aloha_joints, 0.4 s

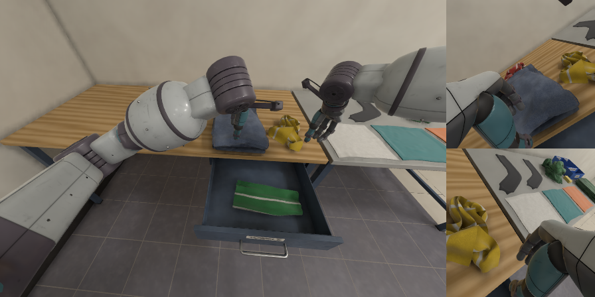R joints -38 126 62 108 74 -84 113, 736 -324 924, -9 19 -98, 50 -84 -21, 41, tips 22 28 153, 30 89 154, 6 90 154. L joints 96 28 -58 126 33 -109 68, 669 -6 1002, 14 0 -99, -99 1 -14, 50, tips 21 -22 153, 30 -93 155, 6 -93 155. Torso joints 375. Base. Head 5 45. Camera 235 7 1328, 70 6 -71, 9 -100 0
[1.668, 0.487, -1.013, 2.197, 0.577, -1.896, 1.193, 0.42, 0.021, -0.022, 0.153, 0.030, -0.093, 0.155, 0.006, -0.093, 0.155, -0.669, 2.191, 1.088, 1.878, 1.295, -1.472, 1.974, 0.35, 0.022, 0.028, 0.153, 0.030, 0.089, 0.154, 0.006, 0.090, 0.154, 0.375, 0.000, 0.000, 0.000, 0.087, 0.785]

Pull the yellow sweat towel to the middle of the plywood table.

[1.667, 0.488, -1.014, 2.198, 0.577, -1.895, 1.193, 0.42, 0.022, -0.023, 0.154, 0.030, -0.093, 0.155, 0.006, -0.093, 0.155, -0.722, 2.231, 1.124, 1.769, 1.386, -1.508, 2.106, 0.38, 0.022, 0.025, 0.153, 0.030, 0.090, 0.155, 0.006, 0.091, 0.155, 0.376, 0.000, 0.000, 0.000, 0.088, 0.785]
